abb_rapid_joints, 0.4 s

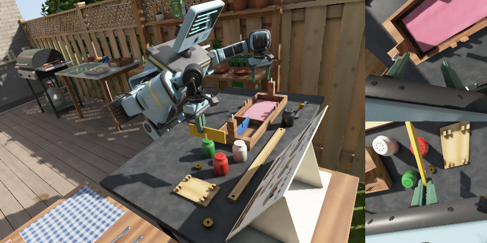R joints 137 65 -83 96 98 -109 32, 502 -408 992, 0 0 -100, 1 -100 0, 5. L joints 134 45 -82 109 103 -103 20, 478 209 969, 0 1 -100, -71 -70 0, 70. Torso joints 318. Base. Camera 966 -983 1425, -61 64 -47, 77 62 -17
T_ROB_R: MoveAbsJ [136.9,64.5,-83.0,95.5,98.1,-108.9,31.9], vmax, fine, tool0;
T_ROB_R: g_MoveTo 4.7;
T_ROB_L: MoveAbsJ [133.8,45.2,-81.7,108.9,102.7,-103.0,20.3], vmax, fine, tool0;
T_ROB_L: g_MoveTo 69.7;
Set_torso [318.2];
Set_base [0.0,0.0,0.0];

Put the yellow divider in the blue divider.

T_ROB_R: MoveAbsJ [139.7,57.5,-83.2,99.4,102.8,-108.9,43.7], vmax, fine, tool0;
T_ROB_R: g_MoveTo 0.0;
T_ROB_L: MoveAbsJ [134.0,45.2,-81.6,108.8,102.8,-103.2,20.3], vmax, fine, tool0;
Set_torso [316.6];
Set_base [-0.1,0.0,0.0];
